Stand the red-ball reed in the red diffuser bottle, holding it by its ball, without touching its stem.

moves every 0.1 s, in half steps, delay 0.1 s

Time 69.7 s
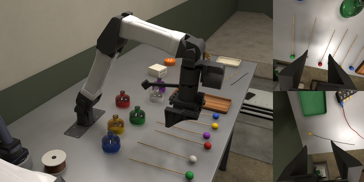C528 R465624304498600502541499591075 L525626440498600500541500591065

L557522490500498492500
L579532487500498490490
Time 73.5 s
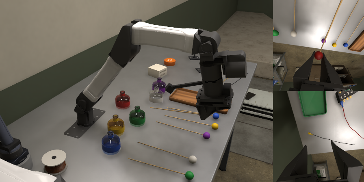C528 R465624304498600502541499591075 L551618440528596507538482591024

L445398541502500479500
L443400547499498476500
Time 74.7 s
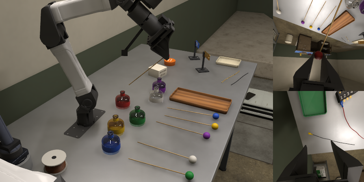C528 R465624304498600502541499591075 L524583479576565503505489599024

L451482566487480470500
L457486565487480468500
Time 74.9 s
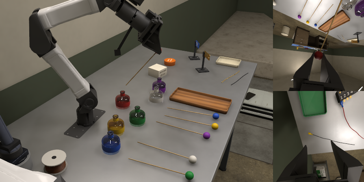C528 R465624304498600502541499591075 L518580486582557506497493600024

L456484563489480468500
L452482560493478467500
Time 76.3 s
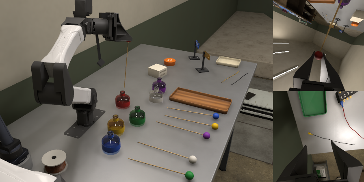C528 R465624304498600502541499591075 L493577509590514541458517589024

L506504499508512507500
L502510500505510505500
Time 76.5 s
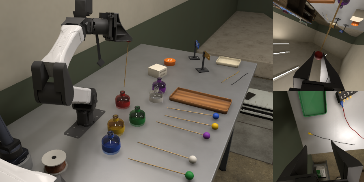C528 R465624304498600502541499591075 L494577509591515538460514591024

L500510498502506502500
L499510496
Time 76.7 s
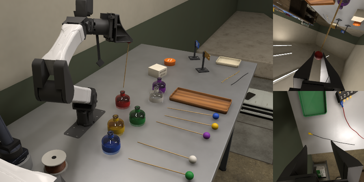C528 R465624304498600502541499591075 L493578509592515536462512592024

hold
hold
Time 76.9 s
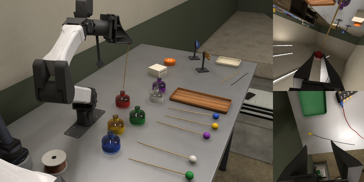C528 R465624304498600502541499591075 L493579509592515536463513592024

L500502500
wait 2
L498506500500500502500
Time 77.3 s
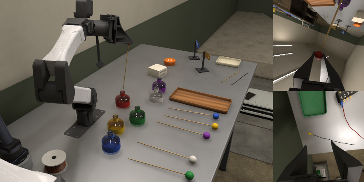C528 R465624304498600502541499591075 L493579509592515535463513592024

L496512499
L495518497
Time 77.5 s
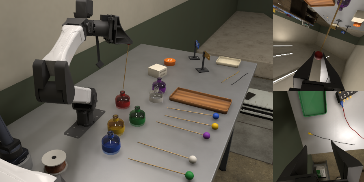C528 R465624304498600502541499591075 L493580509592516536462512592024

L497520497
L500522498
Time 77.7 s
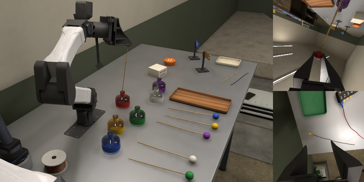C528 R465624304498600502541499591075 L493581509592516536462512592024

L500520500
L498518502
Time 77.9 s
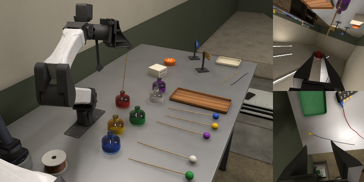C528 R465624304498600502541499591075 L493584508592516535463513592024

L500516500502502500500
L500512500
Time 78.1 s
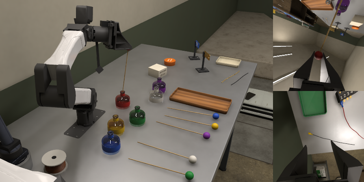C528 R465624304498600502541499591075 L493585509592516535463513592024

hold
hold
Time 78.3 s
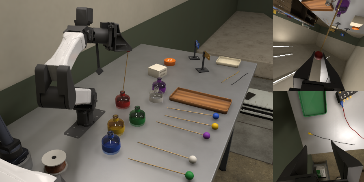C528 R465624304498600502541499591075 L493586508592516535463513592024

hold
L498510500
L496520499504500501500
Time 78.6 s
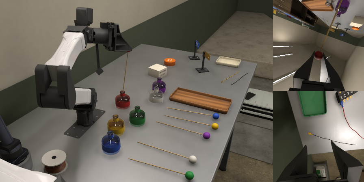C528 R465624304498600502541499591075 L493587508592516535463513592024

L495530497
L495532497
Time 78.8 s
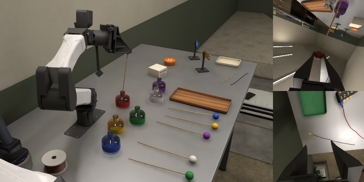C528 R465624304498600502541499591075 L492589508592516535463512592024

L495532497
L495528497
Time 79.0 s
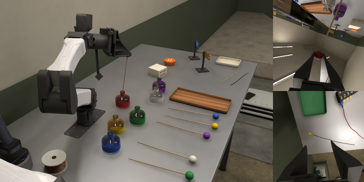C528 R465624304498600502541499591075 L492592508592516535463512592024

L495524497
L496518499
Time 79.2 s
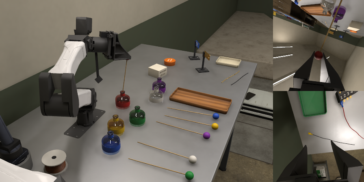C528 R465624304498600502541499591075 L491595507592516535463512592024

L498512500
hold
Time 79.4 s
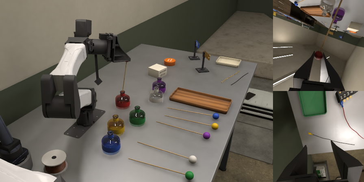C528 R465624304498600502541499591075 L491597507592516535463512592024

hold
hold
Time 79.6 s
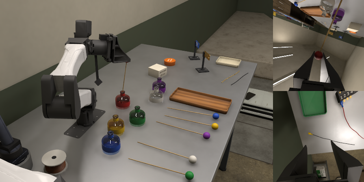C528 R465624304498600502541499591075 L491597507592516535463512592024

L500502500500500500531
hold
hold
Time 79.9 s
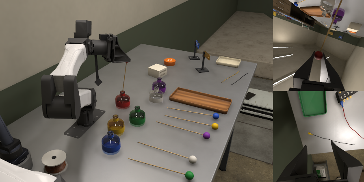C528 R465624304498600502541499591075 L491597507592516535463512592028

hold
L500494502502498500506
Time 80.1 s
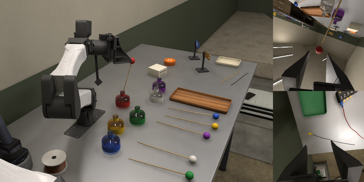C528 R465624304498600502541499591075 L491597507592516535463512592055

L498484502503496497500
L495466503505492497505
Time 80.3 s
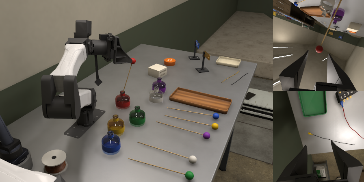C528 R465624304498600502541499591075 L491597507592516535463512592061

L490444500509490496500
L485434499509490496504
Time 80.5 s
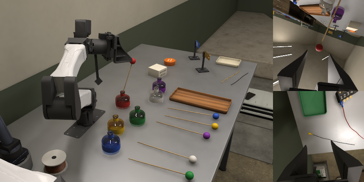C528 R465624304498600502541499591075 L491595508591515538461511591066

L485438495509490496500
L490454492505492497505
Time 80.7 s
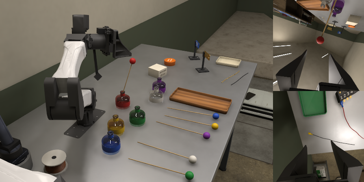C528 R465624304498600502541499591075 L489588508590512542457508590070

L494468493503494497500
L497480495
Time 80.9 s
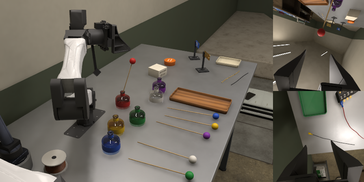C528 R465624304498600502541499591075 L488583508589510545454506589075

hold
hold
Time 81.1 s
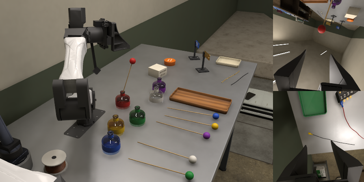C528 R465624304498600502541499591075 L487581507588509547453506588075

hold
hold
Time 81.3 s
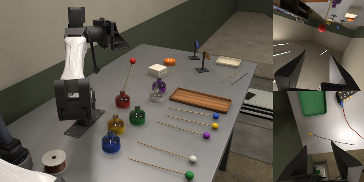C528 R465624304498600502541499591075 L487581507588509546453506588075

hold
hold
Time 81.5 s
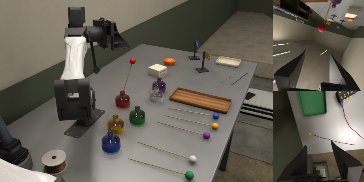C528 R465624304498600502541499591075 L487581507588509546453506588075

hold
hold
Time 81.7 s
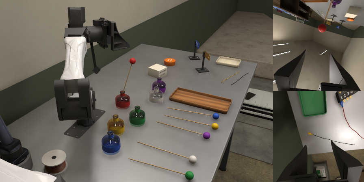C528 R465624304498600502541499591075 L487581507588509546453506588075

hold
hold
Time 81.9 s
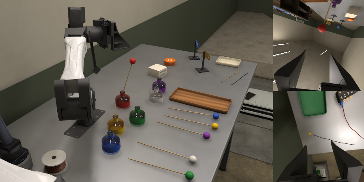C528 R465624304498600502541499591075 L487581507588509546453506588075

done
